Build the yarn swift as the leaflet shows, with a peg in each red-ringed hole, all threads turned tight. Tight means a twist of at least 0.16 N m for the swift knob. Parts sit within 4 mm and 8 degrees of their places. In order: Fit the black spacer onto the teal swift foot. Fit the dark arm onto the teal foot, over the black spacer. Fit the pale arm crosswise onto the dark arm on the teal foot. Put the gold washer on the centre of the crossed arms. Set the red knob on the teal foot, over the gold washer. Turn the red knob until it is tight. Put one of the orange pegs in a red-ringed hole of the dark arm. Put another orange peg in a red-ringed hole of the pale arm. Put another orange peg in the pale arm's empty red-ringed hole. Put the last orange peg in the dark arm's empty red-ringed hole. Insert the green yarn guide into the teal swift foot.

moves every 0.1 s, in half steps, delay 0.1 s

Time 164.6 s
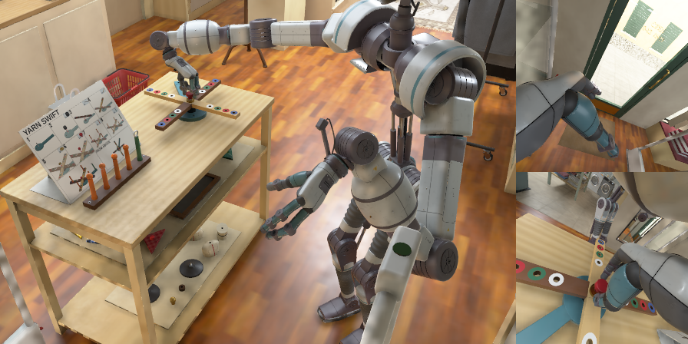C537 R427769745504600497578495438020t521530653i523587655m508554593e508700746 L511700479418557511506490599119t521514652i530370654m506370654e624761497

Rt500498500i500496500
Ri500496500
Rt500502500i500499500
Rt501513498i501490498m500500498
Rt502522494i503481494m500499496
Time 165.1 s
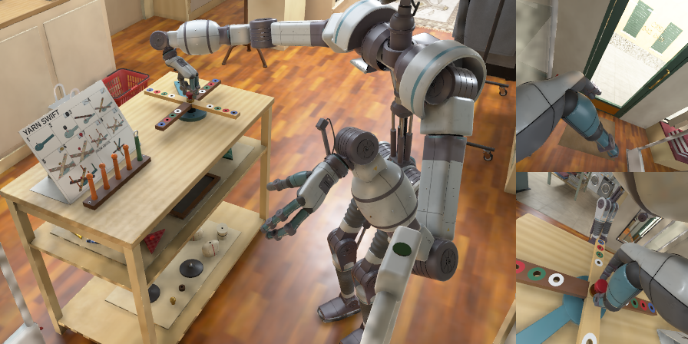C537 R427769745504600497578495438019t521529653i523584655m508554593e508700746 L511700479418557511506490599119t521514652i530370654m506370654e624761497

Rt502525493i504476492
R500500500500506500500m500500496
R500500500501520502500t502525493i504476492m500500496
R500500500501540502500m500500496
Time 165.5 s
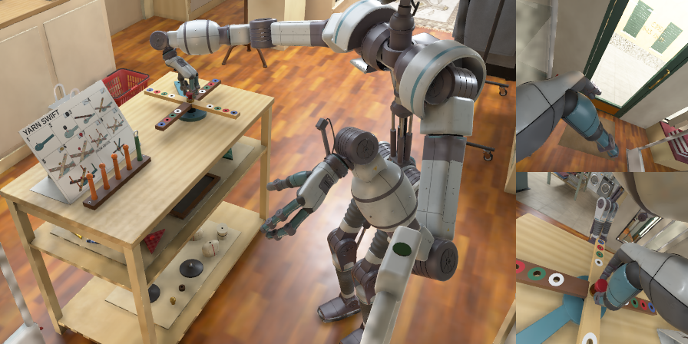C537 R427769745504600497578495437015t521533653i523582654m508554588e508700746 L511700479418557511506490599119t521514652i530370654m506370654e624761497

R501500502500562500500t503525493m500500496
R501500502498576501500
R501500502499582503500t504523494i503479494m500500496e573468575
R501500502499582503500t504525493i503476493m500500496e575440579
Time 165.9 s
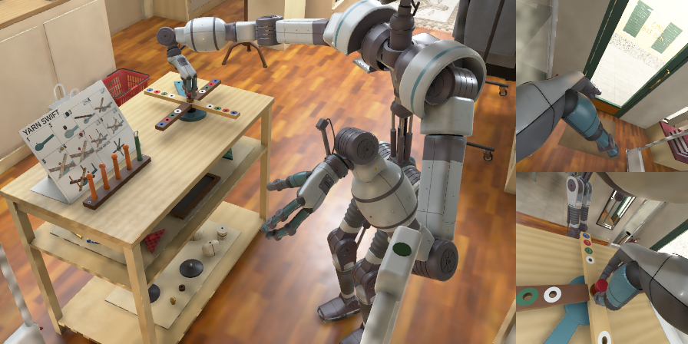C537 R427769745503600497548496413015t520533653i524582654m509554583e516699754 L511700479418557511507489599119t521514652i530370654m506370654e624761497

R501500502497582503500m500501497
R501500502497580503500m500501498
R501500502496568501500t504524493i503477493m500501499
R501500502498552501500
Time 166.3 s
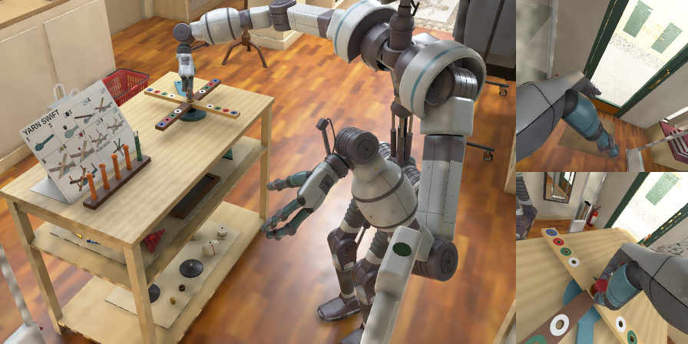C537 R427769745500600496487496401015t521533653i523583655m509555579e532681770 L511700479418557511507489599119t521514652i530370654m506370654e624761497

R498500501499528503500t504522494i503479494
R500500500499510503500
Rt503521494i503480494
Rt503514497i502486497m500501499
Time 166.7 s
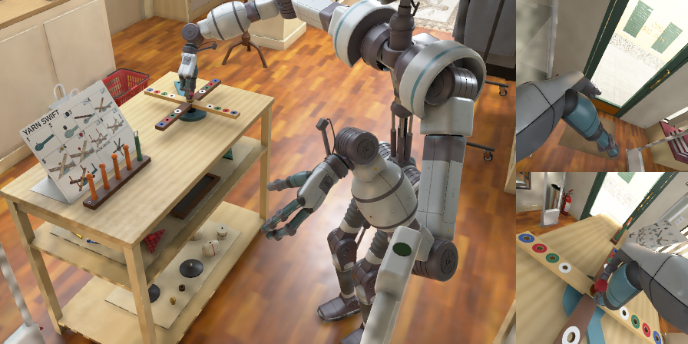C537 R427769745499600495470495405015t521533653i523583655m509555579e535675772 L511700479418557511507489599119t521514652i530370654m506370654e623761497

Rt502508498i501492498
R500500500500498500500t500502500i500498500m500499500
R500502500500494500500t499500500i500500499m500499501
R498502501500488500500t499500500i500500499
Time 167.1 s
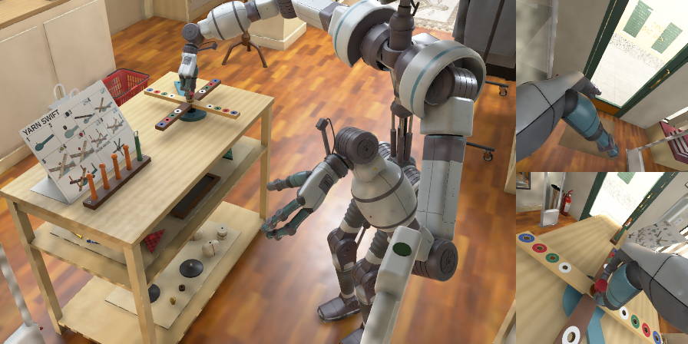C537 R427769745499600495471495404017t522532653i523584655m509556578e535675772 L511700479418557511506490599119t521514652i530370654m506370654e623761497

R498502501500480500500t500500499i500501500
R498500501500460500500t500499499
R500500500502442499500t500497500i500502500
R499502498501428497500t500495500i499504500m500499504
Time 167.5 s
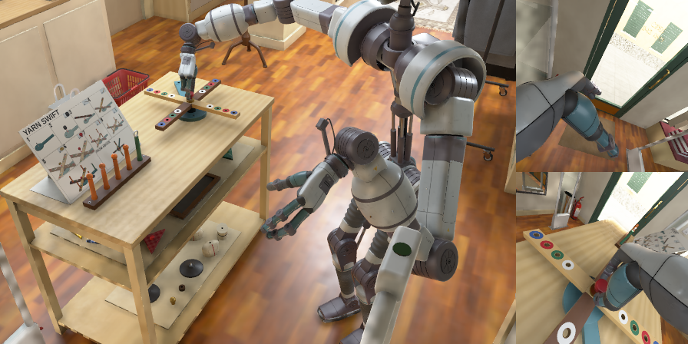C537 R427769745499600495486495401019t521531653i523586655m509555579e532682770 L511700479418557511507490599119t521514652i530370654m506370654e623761497

R497502499501424497500i499505500m500499508
R497502497501418497500t500498500i499502500m500498509
R499500496504412499500m500500508
R500498496504416499500i500499500m500500503
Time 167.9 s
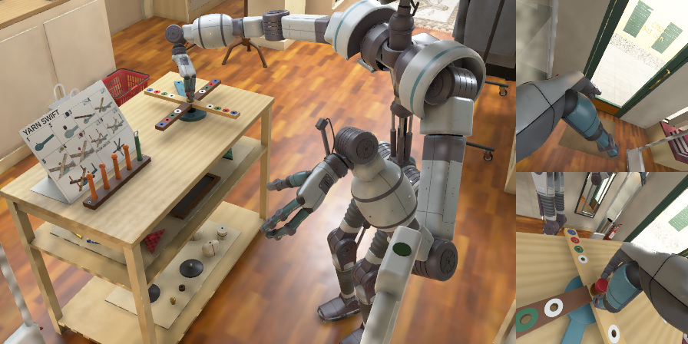C537 R427769746501600494545494411025t521526653i522590655m509553588e515699754 L510700479419557511506490599119t521514652i530370654m506370654e623761497

R499498498503432497500m500500503
R500498500503452497500m500501503e464496467
hold
R501498502504492499500
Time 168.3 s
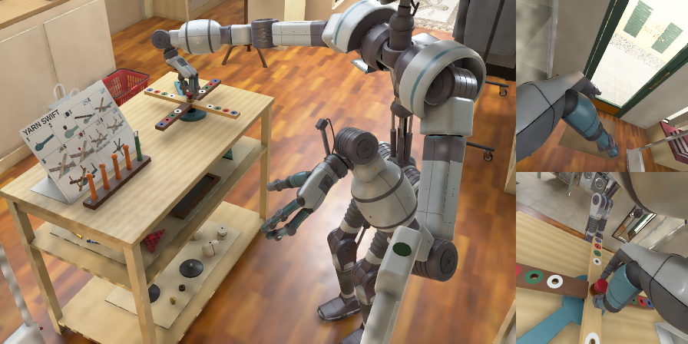C537 R427769745503600496578495437025t521526653i522590655m509554592e508700747 L511700479419557511506489599119t521514652i530370654m506370654e623761497

hold
hold
Rt500502500i500497500
Rt500506500i501495500
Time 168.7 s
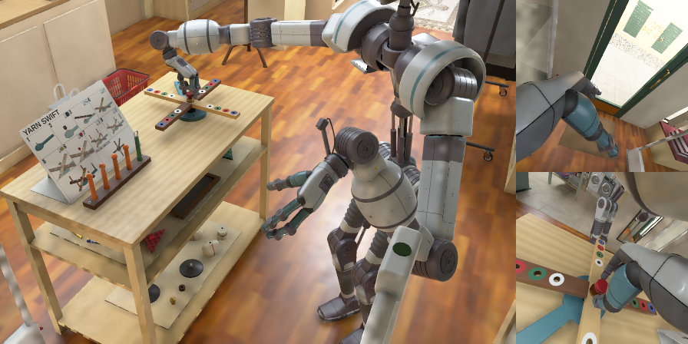C537 R427769745504600497579495438025t521526653i522589655m509554593e508700747 L511700479418557511506490599119t521514652i530370654m506370654e623761497

Rt500504500i501495500
Rt500503500i501495500
Rt500503500i500495500
Ri499500500
Rt500502500i500496499
R500502500t501511498i502486497m500500497
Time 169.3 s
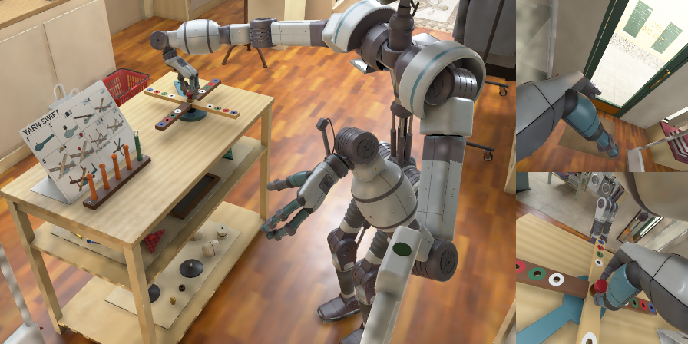C537 R427769745504600497579495438017t521532653i523583655m509555592e508700747 L511700479418557511506490599119t521514652i530370654m506370654e623761497

Rt502520494i504477493m500499496
Rt502524493i504474492
R500500500500506500500t502525493i504474492m500500496
R500500500500522500500m500500496
R501502502498542501500i504475492m500500496
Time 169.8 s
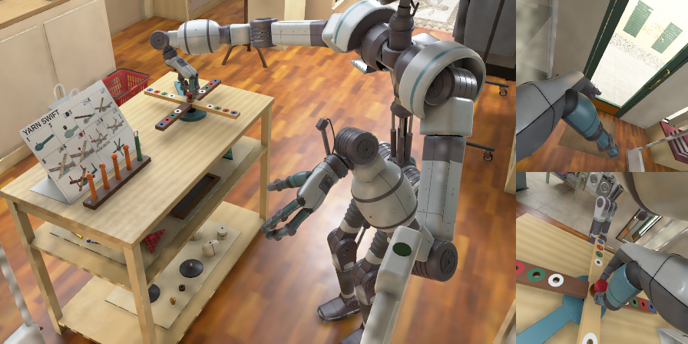C537 R427769745504600497575495433015t520533653i523582655m509554587e509700748 L511700479418557511507489599119t521514652i530370654m506370654e623761497

R499502503499564503500t503523494i504477493m500500496
R499502503499578503500t504522494i504478493m500500496
R501502502498582501500t504520495i503479494m500500496
R499500503498582501500t504519495i502481494m500500497e573440573
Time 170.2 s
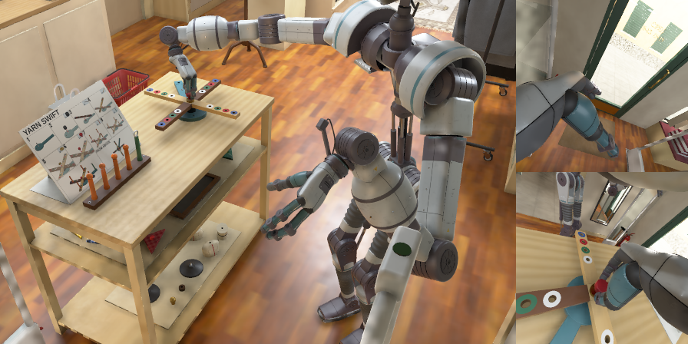C537 R427769745502600496534496406015t520533653i524582655m509554582e520697758 L511700479418557511507489599119t521514652i530370654m506370654e623761497

R499502503499582503500t504518496i502481495m500501497
R501502502499580503500
R501502502497566503500i503481495m500501499
R501502502497548503500t503517496i503482495
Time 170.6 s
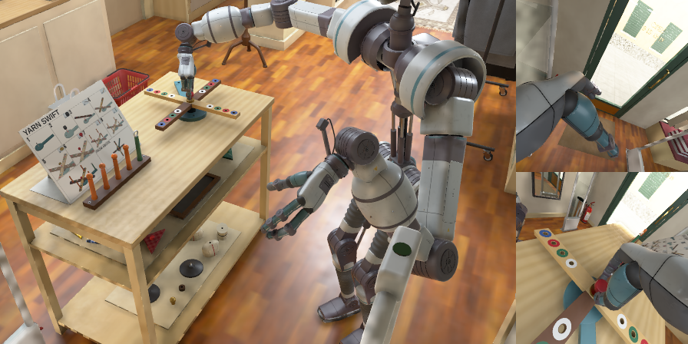C537 R427769745500600496482496402016t520532653i523582655m509555579e532681771 L511700479418557511507489599119t521514652i530370654m506370654e624761497

R501502502499526503500t503516496i502483495
Rt503515496i502484495
Ri502485496
Rt503516496i502484496
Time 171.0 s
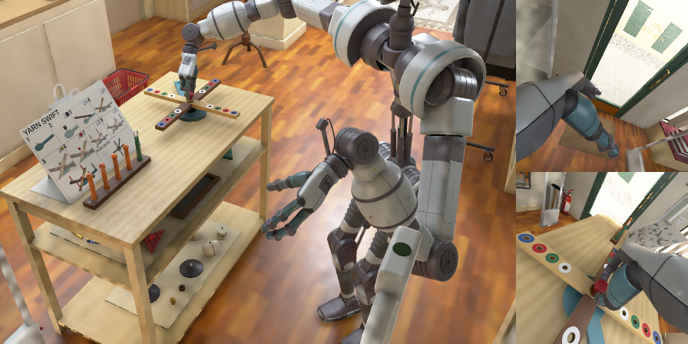C537 R427769745499600496470496405016t521532653i523582655m509555579e535675772 L511700479418557511506489599119t521514652i530370654m506370654e623761497

Rt502511498i501489498
R499502503500498500500t500502500i500497500
R498502501500494500500t500499500i500500499
R498502501500488500500t500499500i500500499
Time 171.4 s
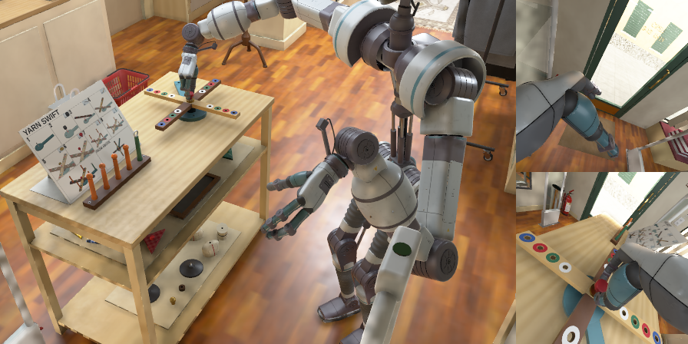C537 R427769745499600496472495404017t520532653i523584655m509555579e535675772 L511700479418557511506490599119t521514652i530370654m506370654e623761497

R499502503500478500500t500499500
R498502501499458498500t500499500i500501500
R499502498499438498500t500496500i500502500
R499502498501428497500i499504500m500499505
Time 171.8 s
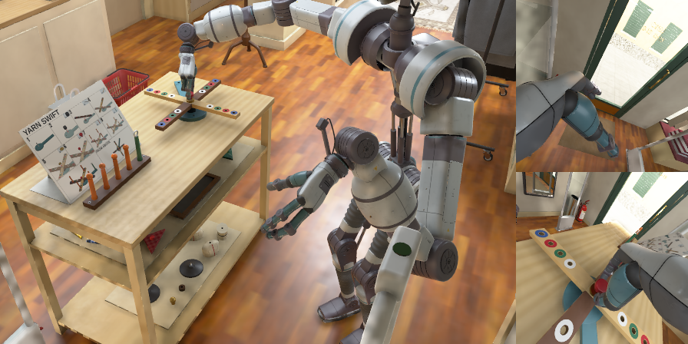C537 R427769745500600494499494400020t521530653i522586655m509555579e529688767 L511700479418557511506490599119t521514652i530370654m506370654e623761497

R497500499502424499500m500498509
R499500498502418499500t501499500i500502500m500498509
R499500496503412497500m500500508
R499498496503416497500m500501505
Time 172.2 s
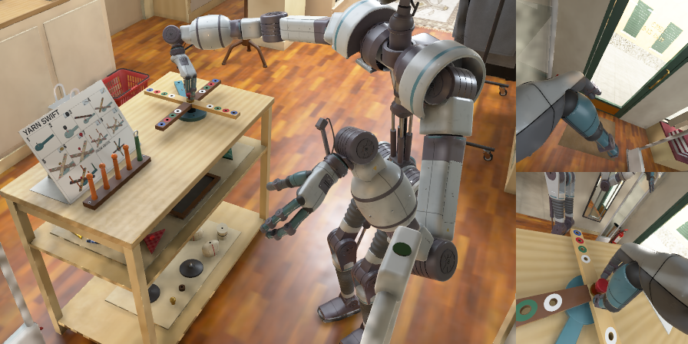C537 R427770746501600495553495415024t521527653i522589655m509553589e515699754 L511700479418557511506490599119t521514652i530370654m506370654e623761497

R497496497503434497500m500500503
R500498500504456499500m500501502
R502500499504478499500
hold
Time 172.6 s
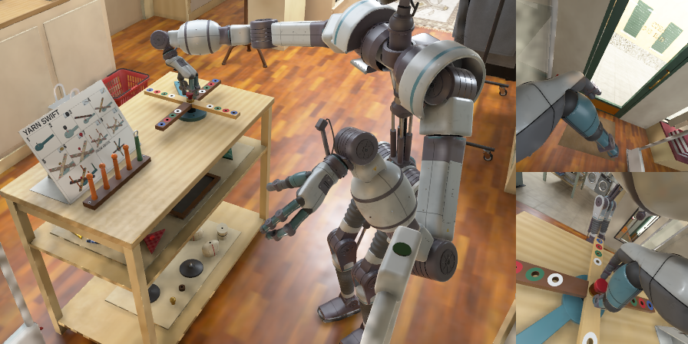C537 R427769745503600496578495438024t521527653i522589655m509554592e508701747 L510700479418557511506490599119t521514652i530370654m506370654e623761497

hold
hold
R498500501500500500500t500503500i500497500
Rt500505500i500495500
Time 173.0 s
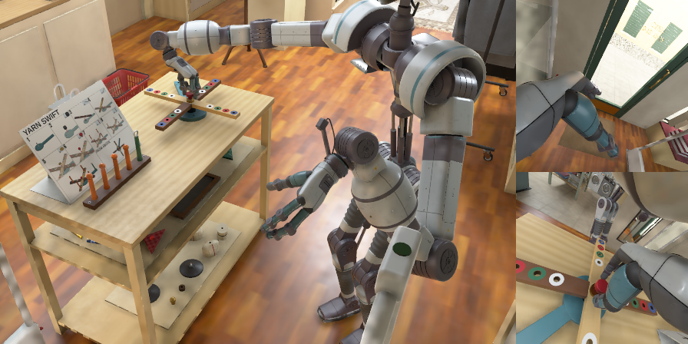C537 R427769745504600497579495438024t521527653i522589655m509554593e508701746 L511700479418557511506490599119t521514652i530370654m506370654e623761497

hold
Rt500504500i501495500
Rt500499500i500498500
Rt501507498i501492498m500500499
Rt501517495i502483495m500499496
R500500500t502525493i504475492
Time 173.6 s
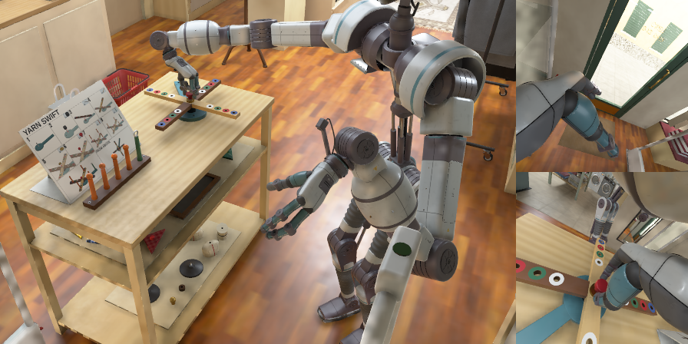C537 R427769745504600497579495438017t521531653i523584655m509555593e508701746 L511700479418557511506490599119t521514652i530370654m506370654e623761497

R500500500500508500500m500500496e505492507
R500500500500524500500m500500496
R501500502500546500500m500500496
R501500502498568501500t503524493m500500496
